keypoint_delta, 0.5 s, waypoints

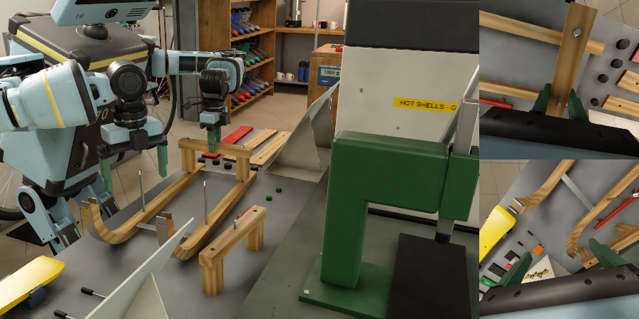R -214 381 833, 1 100 1, 81 -1 58, 110. L -76 481 1295, 0 100 0, 35 0 94, 31. Base. Camera 1436, 0 38 93, 100 -1 0

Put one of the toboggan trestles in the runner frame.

R500500500 L500514500490500471511500529
